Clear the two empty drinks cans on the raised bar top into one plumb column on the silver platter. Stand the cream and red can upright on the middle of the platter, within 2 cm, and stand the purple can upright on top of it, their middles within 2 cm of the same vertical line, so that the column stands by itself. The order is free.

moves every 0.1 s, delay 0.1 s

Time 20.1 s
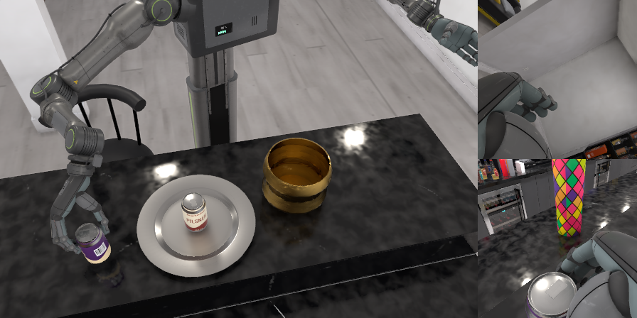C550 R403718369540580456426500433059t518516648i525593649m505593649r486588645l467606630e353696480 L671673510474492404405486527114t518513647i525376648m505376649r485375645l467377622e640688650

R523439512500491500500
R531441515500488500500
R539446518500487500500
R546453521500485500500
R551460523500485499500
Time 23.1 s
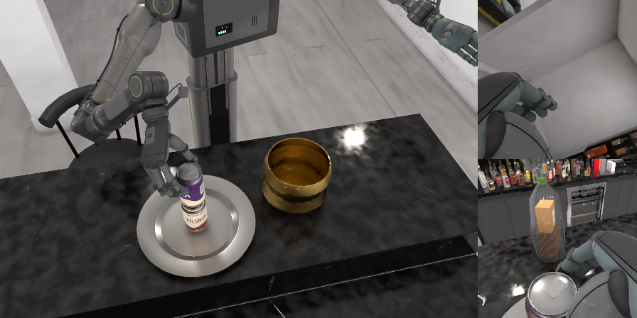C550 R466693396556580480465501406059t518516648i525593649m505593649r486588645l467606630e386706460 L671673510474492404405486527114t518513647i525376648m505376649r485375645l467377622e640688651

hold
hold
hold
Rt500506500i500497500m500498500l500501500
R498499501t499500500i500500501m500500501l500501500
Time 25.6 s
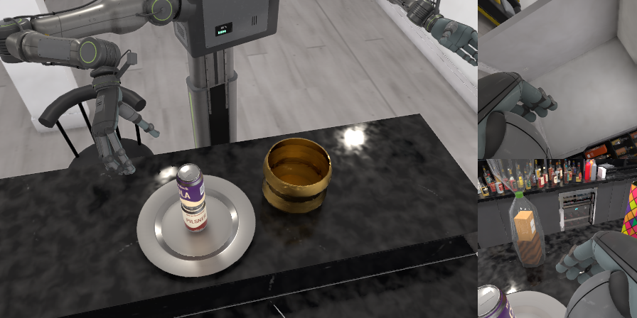C550 R437677406556580479465500406108t518493648i525618649m504618649r485619644l467622623e342649485 L671673511474492404405486527114t518513647i525376648m505376649r485375645l467377622e640689650

Rl500499501
hold
R498499502
hold
Rl500499500
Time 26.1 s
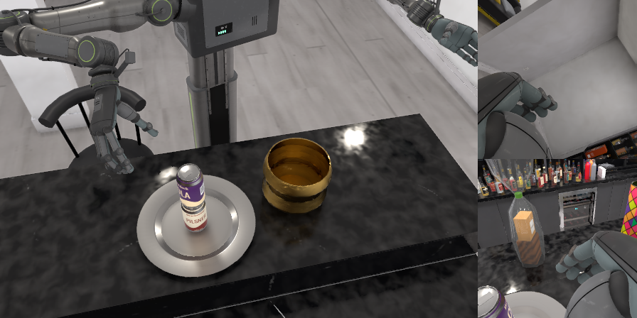C550 R436676406556580479465500406108t518493648i525618649m504618649r485619644l467619624e341646486 L671673510474492404405486527114t518513647i525376648m505376649r485375645l467377622e640689650

hold
R498499503
Rl500498501
hold
hold
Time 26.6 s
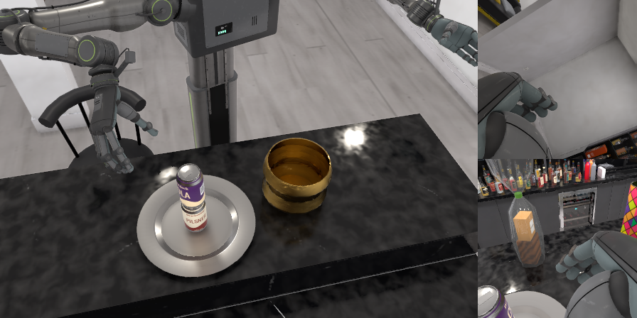C550 R436676407556580479465500406108t518493648i525618649m504618649r485619644l467618625e341645486 L671673510474492404405486527114t518513647i525376648m505376649r485375645l467377622e640689650

hold
hold
hold
hold
hold
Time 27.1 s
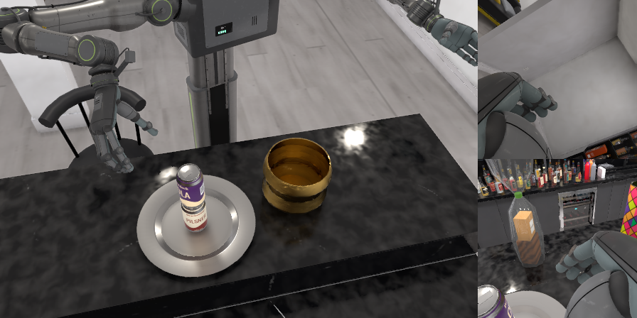C550 R436676407556580479465500406108t518493648i525618649m504618649r485619644l467616625e341645487 L671673511474492404405486527114t518513647i525376648m505376649r485375645l467377622e640689650

hold
hold
hold
hold
hold
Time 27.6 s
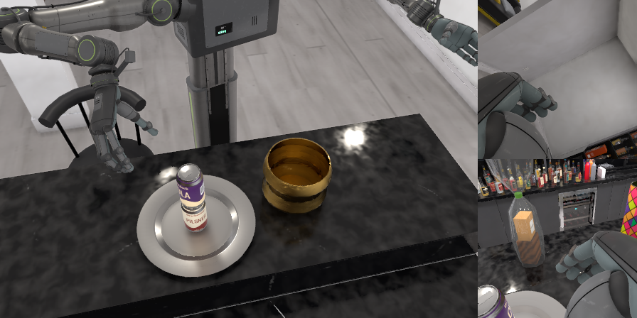C550 R436676407556580479465500406108t518493648i525618649m504618649r485619644l467616625e341645487 L671673511474492404405486527114t518513647i525376648m505376649r485375645l467377622e640689650

hold
hold
hold
hold
hold
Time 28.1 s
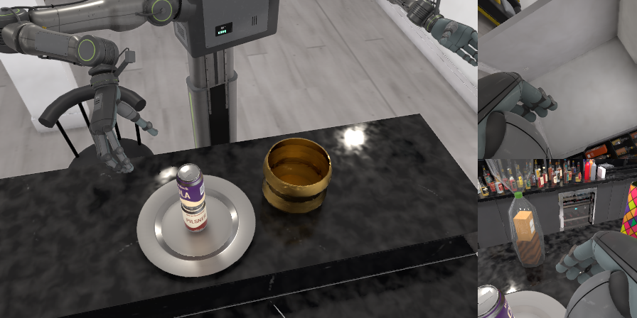C550 R436676407556580479465500406108t518493648i525618649m504618649r485619644l467616625e341645487 L671673510474492404405486527114t518513647i525376648m505376649r485375645l467377622e640689650

done
